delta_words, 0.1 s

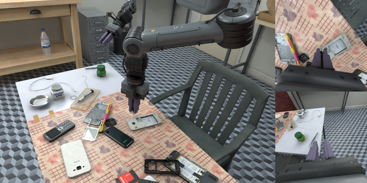R -177 459 1180, -58 58 -58, -71 0 71, 22. L 13 526 656, 0 100 0, 90 0 -43, 10. Base. Camera 579, 3 56 83, 100 -5 0

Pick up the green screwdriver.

R right 0 tipaway 0 L right 0 close 10
